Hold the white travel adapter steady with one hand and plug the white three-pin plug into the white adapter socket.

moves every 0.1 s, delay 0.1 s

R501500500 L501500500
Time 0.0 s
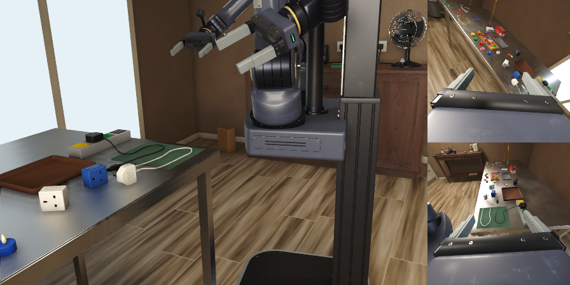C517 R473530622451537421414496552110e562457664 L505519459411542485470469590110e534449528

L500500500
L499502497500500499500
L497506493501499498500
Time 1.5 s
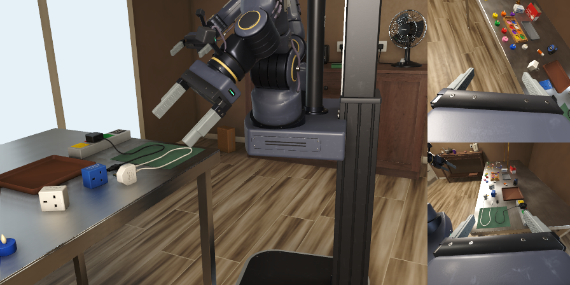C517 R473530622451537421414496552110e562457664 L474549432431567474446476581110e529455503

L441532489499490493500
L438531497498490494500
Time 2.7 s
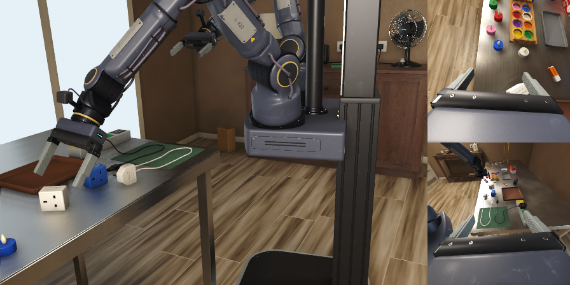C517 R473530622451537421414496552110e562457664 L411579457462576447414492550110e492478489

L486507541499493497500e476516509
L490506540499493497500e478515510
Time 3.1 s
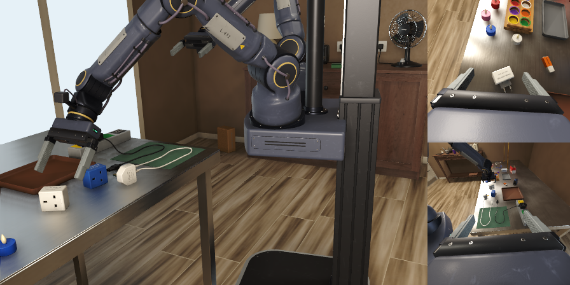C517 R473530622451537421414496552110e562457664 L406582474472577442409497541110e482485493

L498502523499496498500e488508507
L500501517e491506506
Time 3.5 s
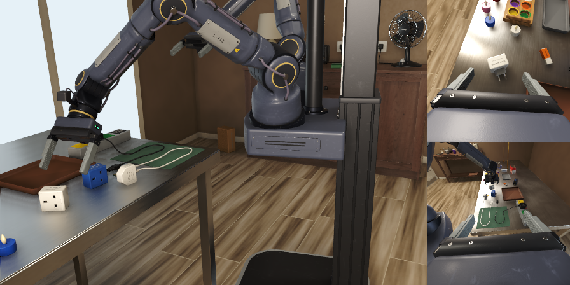C517 R473530622451537421414496552110e562457664 L406583483476577440407500537110e477488496

hold
hold
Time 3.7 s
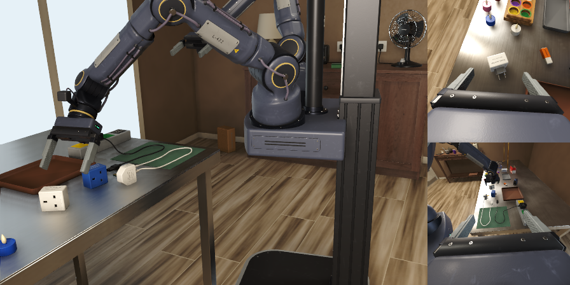C517 R473530622451537421414496552110e562457664 L406583483477577440407500536110e476489496

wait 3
L502498501
hold
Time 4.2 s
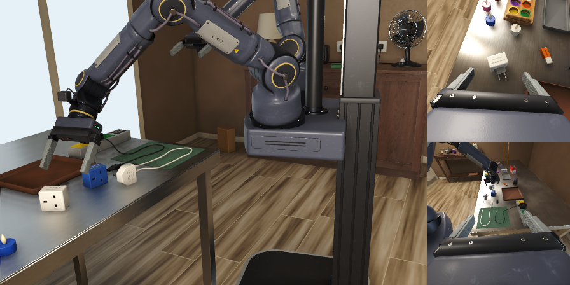C517 R473530622451537421414496552110e562457664 L406583483477577440407500536110e476489496

hold
hold
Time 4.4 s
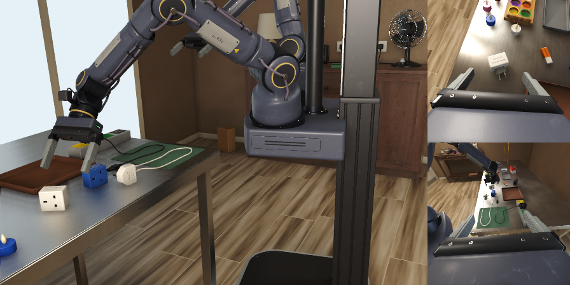C517 R473530622451537421414496552110e562457664 L406583483477577440407500536110e477488496

L500500499500498500473
L500501497500496500500
L499504496500493500500
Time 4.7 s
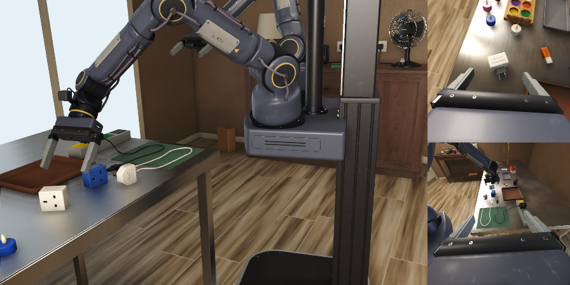C517 R473530622451537421414496552110e562457664 L406583483477577440407500536110e476489497

L499507494500490500500
L497510492500486500500
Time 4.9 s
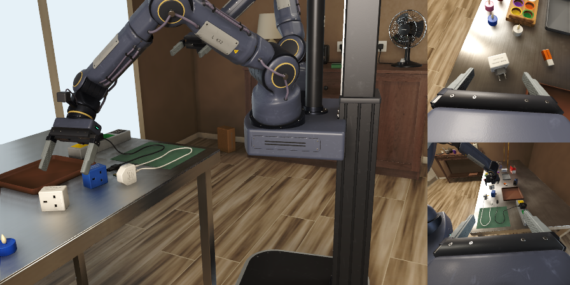C517 R473530622451537421414496552110e562457664 L405584482480577439405500532109e475490497

L497512489500483500500
L496514488500482500500
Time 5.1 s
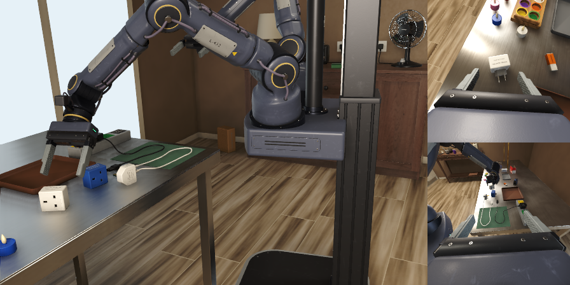C517 R473530622451537421414496552110e562457664 L405586481486577438403500523083e473493498

L497515488500483500500
L499516487500489500500
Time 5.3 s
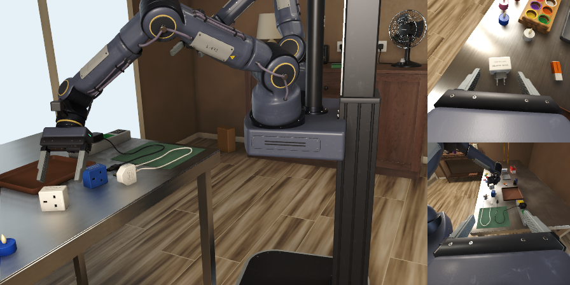C517 R473530622451537421414496552110e562457664 L403589478494577436400500510083e469499499

L501517486499494500500
L501513488499498501500
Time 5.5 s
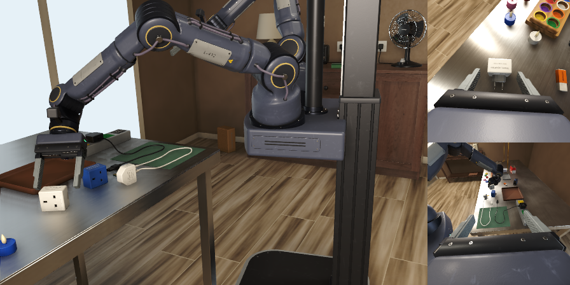C517 R473530622451537421414496552110e562457664 L403591477499577436400500502083e467504499

L501509492500499501460
L501505495500500500460
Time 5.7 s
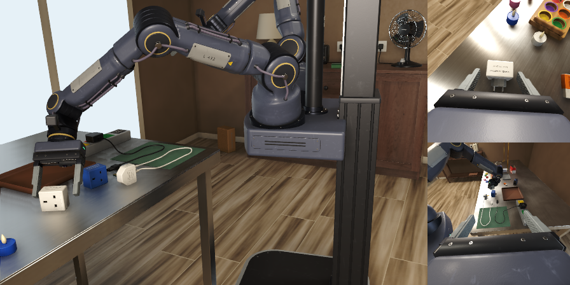C517 R473530622451537421414496552110e562457664 L403596473501576436400500498083e466506499

L501502497500500500460
L501500499500500500460
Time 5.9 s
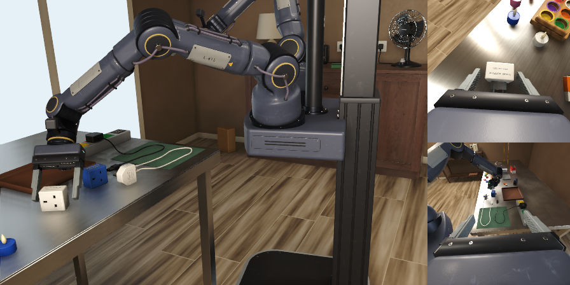C517 R473530622451537421414496552110e562457664 L403597472501577436400500498075e466507498

L501499500500500500460
L501499501500500500490
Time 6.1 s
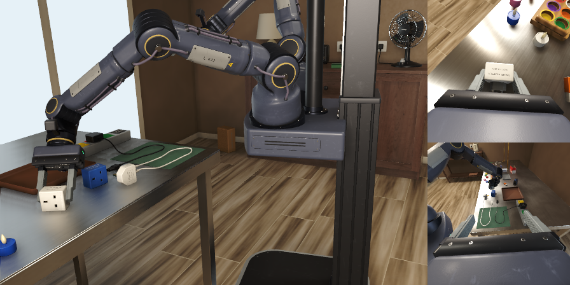C517 R473530622451537421414496552110e562457664 L403597472502577436400500498055e466508498

L501499501500500500490
L501499500500500501490
hold
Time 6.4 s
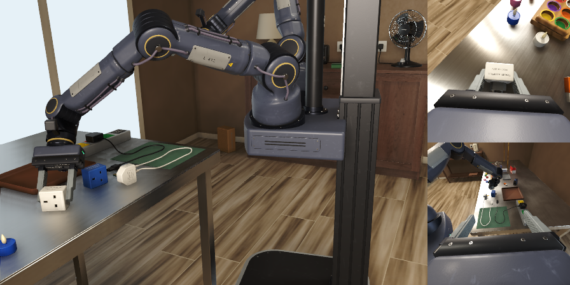C517 R473530622451537421414496552110e562457664 L403597472502577436400500498054e465508498

L501499500
hold
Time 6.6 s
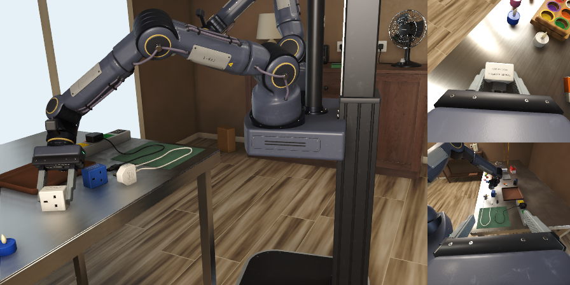C517 R473530622451537421414496552110e562457664 L403597472501577436400500498054e466507498

hold
L501494501
L501487502
L501474505
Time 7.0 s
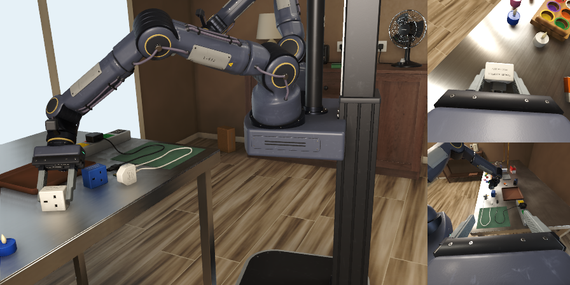C517 R473530622451537421414496552110e562457664 L403597472501577436400500498054e466507498

L503464508
L505459519500502500500
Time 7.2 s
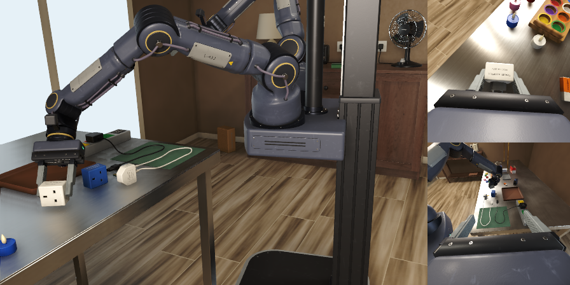C517 R473530622451537421414496552110e562457664 L403593472501577436400500498054e467504498

L508463531500502499500
L510477544500503499500
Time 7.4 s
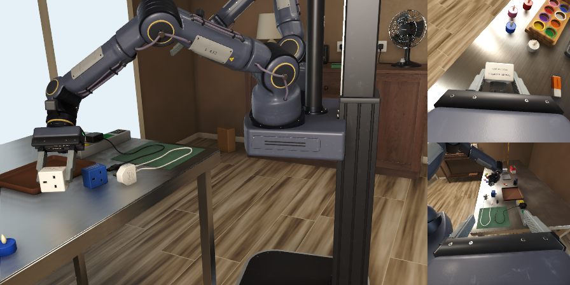C517 R473530622451537421414496552110e562457664 L404584475500577436400499499054e469498499

L511489551500504500500
L512498555500505500500
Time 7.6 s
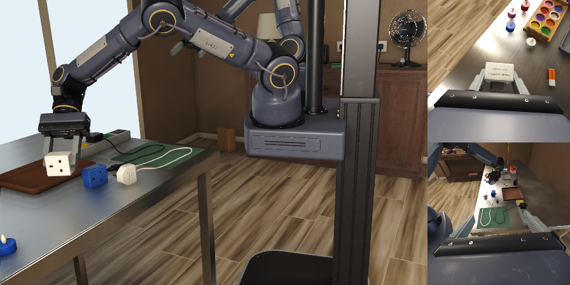C517 R473530622451537421414496552110e562457664 L406579484499577436400500501054e471493501

L512499555500505500500e496495517
L513499555500505500500e495497517
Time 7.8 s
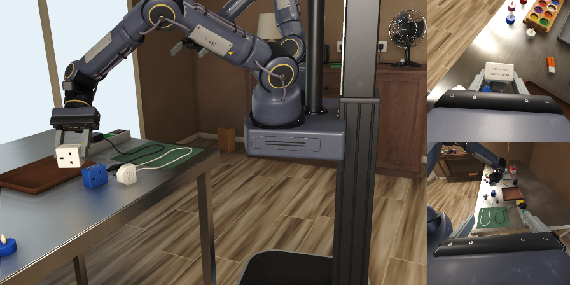C517 R473530622451537421414496552110e562457664 L408578495497577436400500505054e471491505

L513499555500505500500
L512499555500505500500
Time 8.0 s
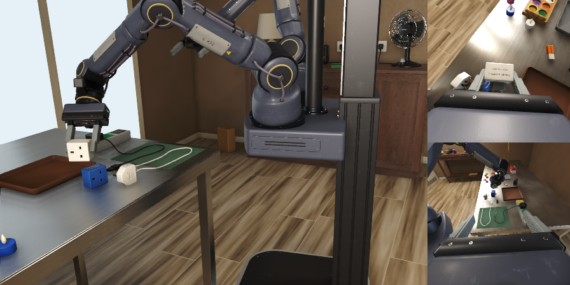C517 R473530622451537421414496552110e562457663 L411579506494577436400500509054e470490508

L512500555500504499500
L512499554500504499500
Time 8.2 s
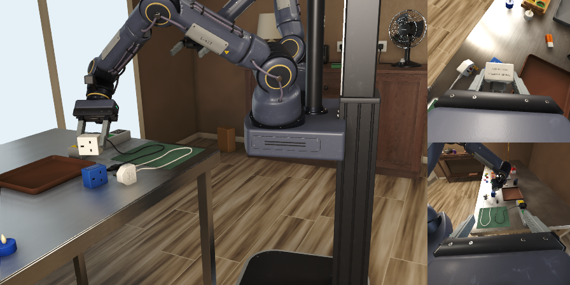C517 R473530622451537421414496552110e562457663 L414578517492576436401500512054e469489513

L512499556500505500500
L513499556500505500500
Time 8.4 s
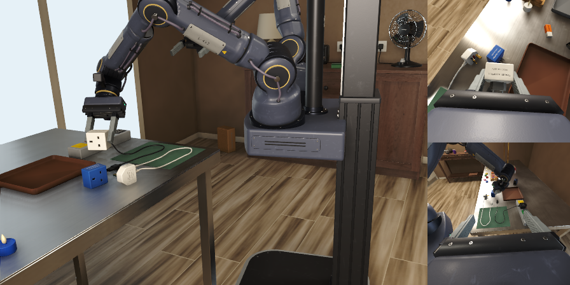C517 R473530622451537421414496552110e562457663 L417578528491576436401500515054e467490518

L513503553500505500500
L510516546500504500500e488516527
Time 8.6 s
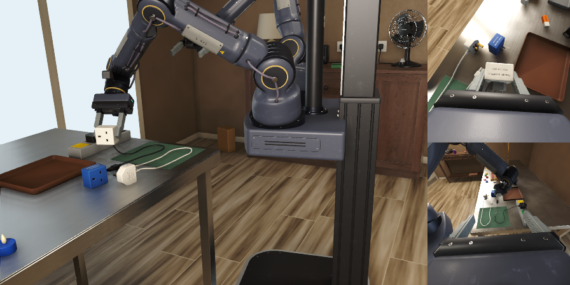C517 R473530622451537421414496552110e562457663 L420578539488576436402500519054e466490525

L508529536500503500500e485524524
L505533521
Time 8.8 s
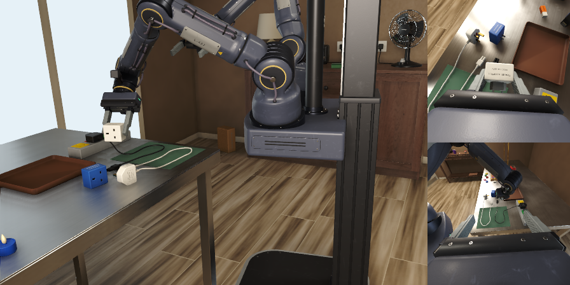C517 R473530623451537421414496552110e562457663 L423581550486576437402500522054e464493531

L503528511
L502519504
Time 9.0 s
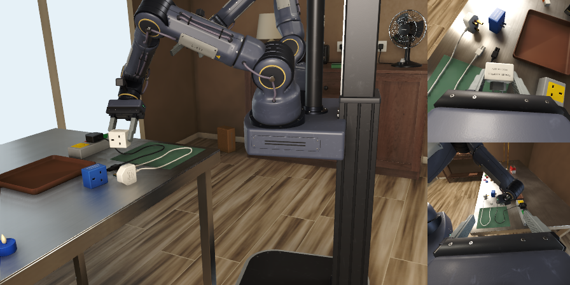C517 R473530623451537421414496552110e562457664 L424588555485576437403500523054e462498535

L501510501
hold
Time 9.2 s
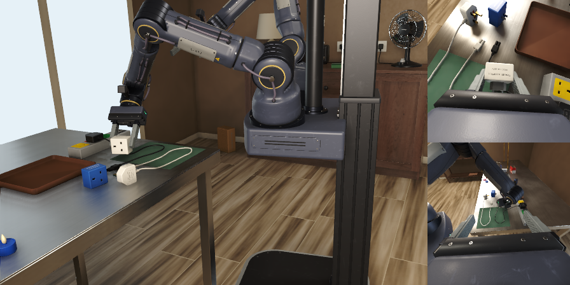C517 R473530623451537421414496552110e562457664 L424592556486576437403500523054e461501537

hold
L501499500
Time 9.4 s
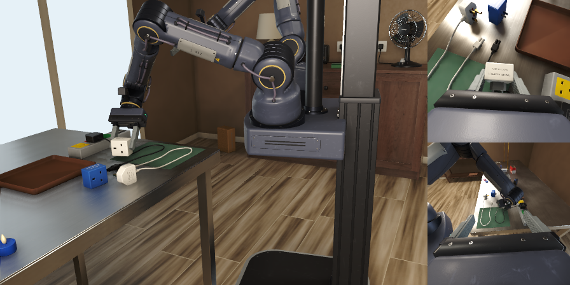C517 R473530623451537421414496552110e562457664 L424594556485576437403500523054e460501537

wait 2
L501501500
L501503500
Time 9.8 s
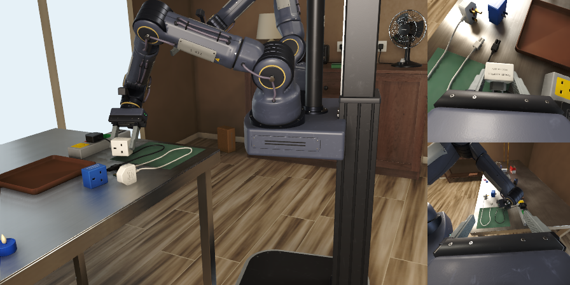C517 R473530623451537421414496552110e562457664 L424594556485576437403500523054e460501537

L501505500
L500506500500501500528
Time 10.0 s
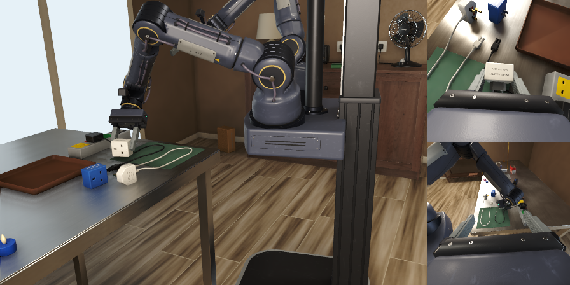C517 R473530623451537421414496552110e562457664 L424595556485576437403500523054e460502537

L500505500
L501503500
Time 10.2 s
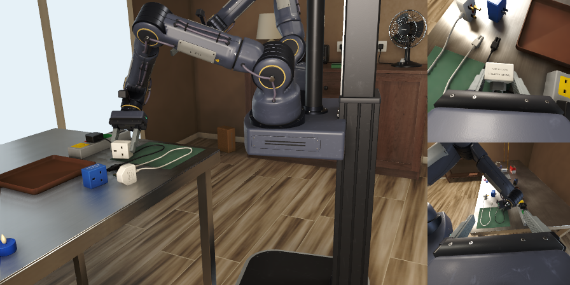C517 R473530623451537421414496552110e562457664 L424596556485576437403500524054e460503537

hold
hold
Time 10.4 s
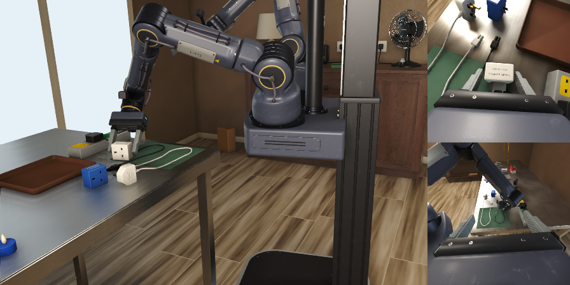C517 R473530623451537421414496552110e562457664 L424597556485576437403500524078e460503538

hold
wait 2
R499502497500500500473 L501494502501500500492
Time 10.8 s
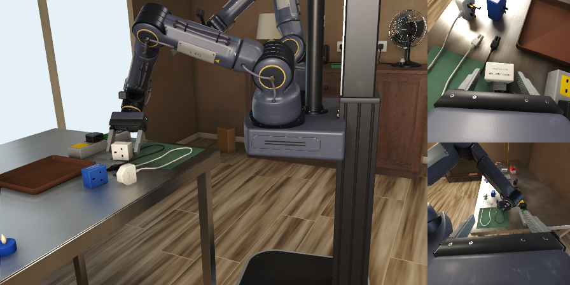C517 R473530623451537421414496552110e562457664 L424597556485576437403500524082e460503538

R497504494501499500500 L502488506
R495508490502498499500 L503477512
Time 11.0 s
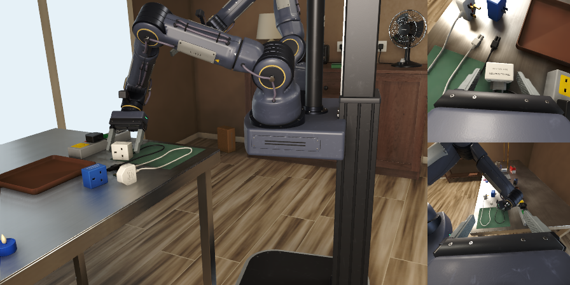C517 R473530622451537421414496552110e561457664 L424595557485577438403500524082e460503538

R492511487503498499500 L505468516500501500500
R489515484503498499500 L506465511500507500500
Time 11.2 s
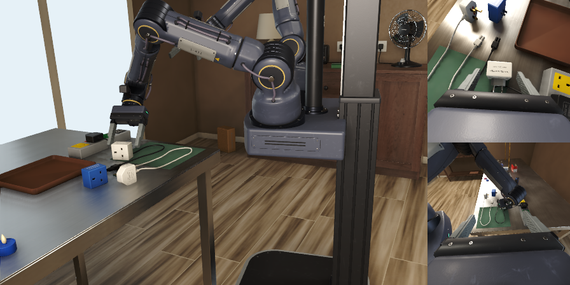C517 R472532621452539421414496550108e559458664 L425592559485577438403500524082e461500538

R487517481503498499500 L508470501501513499500
R485520477504497498500 L509482488502517499500
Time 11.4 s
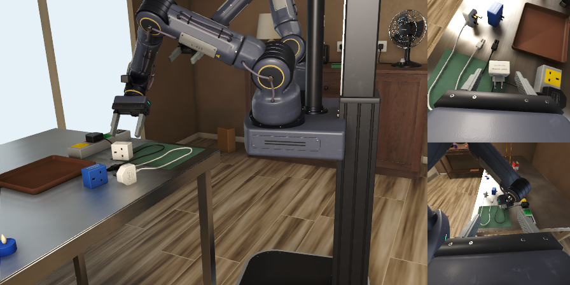C517 R468536617454541421413496549083e555459665 L426583562481577439405500530074e463496538

R483522474504497498500 L508494479502519498500
R482524474505497498500 L507500475502520498500e513485468
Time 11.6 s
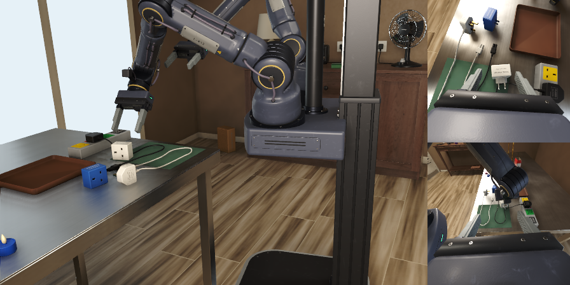C517 R465540612457544421411496546083e549460666 L428581559474578443409500542074e466490534

R482524474505497498500 L507500475502520498500e515485467
R482524474505497498500 L508500475502520499500e517484467
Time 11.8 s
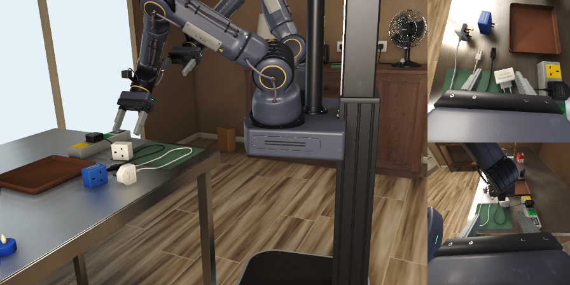C517 R461545607459547422410496544083e542463665 L429581554468579448416501555074e468487528

R482523475504497498500 L508500476502520499500
R482523475504496498500 L508500477502520498500
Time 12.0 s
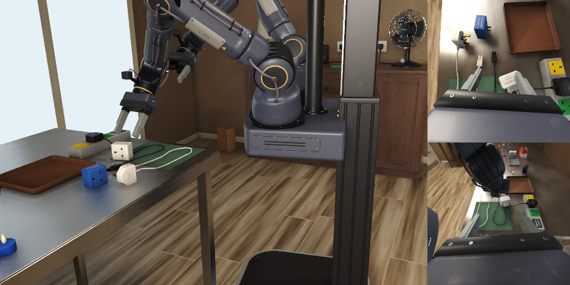C517 R456550602462550422409496542083e535466664 L430581548461580454425501566074e471483521

R482523475505496498500 L508500476502520498500
R482523475505497498500 L508500476502520499500
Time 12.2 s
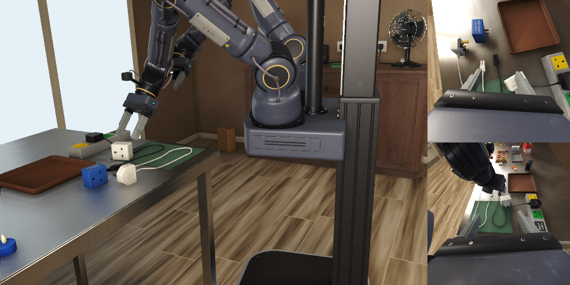C517 R452555597465553423408497539083e528469662 L431581544457581461435501576074e475480515

R482523475505497498500 L509500476502520499500
R482523476505497499500 L509500477502520499500
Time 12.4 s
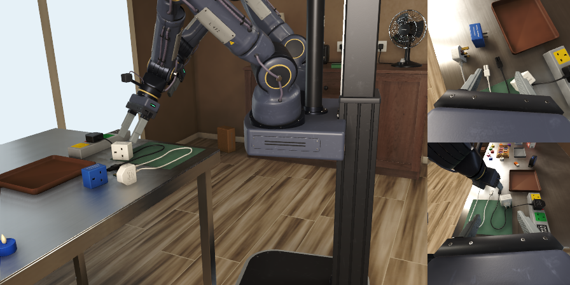C517 R448560592468556424407497537083e521472659 L432581539452582469447501584074e480477509

R482524475504497499500 L509500476502521500500
R483523475504497498500 L509501477501520501500
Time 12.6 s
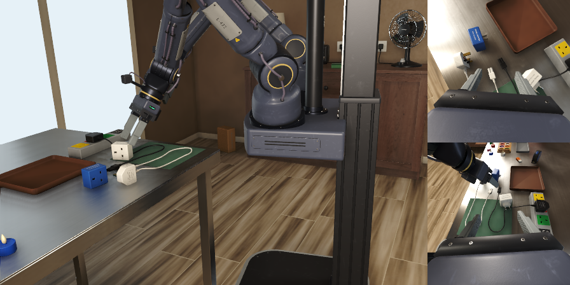C517 R444565587471559425406497534083e515475654 L434582534449583477459500591074e486474503

R482524475505496498500 L509501477501520501500
R482523475505496498500 L509500478501520502500
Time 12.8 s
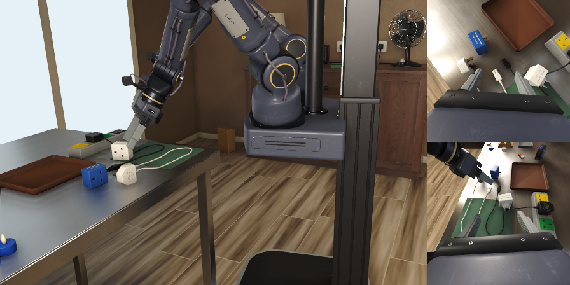C517 R440570582474562426405498532083e509479649 L435582529445583486473499596074e492471499

R482524476504497498500 L509500477501520503500
R483523476504497498500 L510501477500521503500
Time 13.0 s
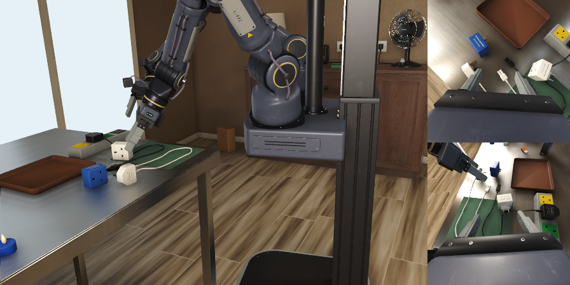C517 R436575577477565427404498529083e504483643 L437582524443582494487498599074e497469496

R483522477504497499500 L509501477500521503500
R486518480504497499500 L510501478500520503500
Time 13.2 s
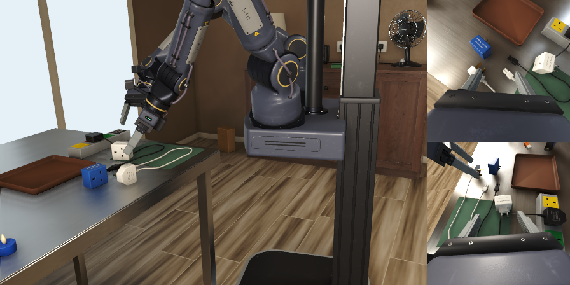C517 R432580572480567429403499526083e500487637 L438583519441581503502498600074e503469492

R489514484503498499500 L510501478500520504500
R492509490502499500500 L510501479500520504500
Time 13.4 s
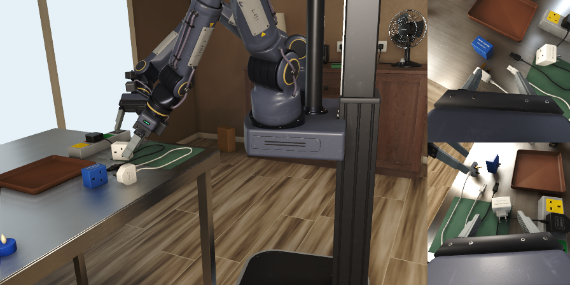C517 R429584568483569430403500524083e496492631 L440583515441580512516498599074e508469486

R495507493501499500500 L510501478500520504500
R497505495 L511501476500520504500
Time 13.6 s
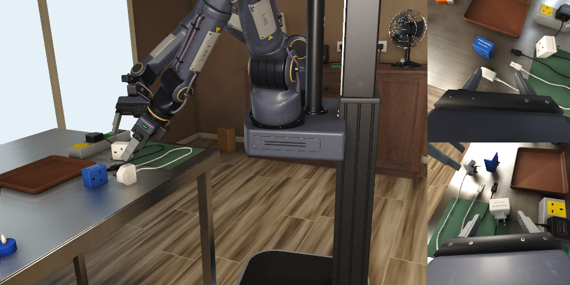C517 R427585566483570431403500524083e495495628 L441583512441578518527498596074e514473479

R498502497501500500500 L511501476501520503500
L510500479501518503500
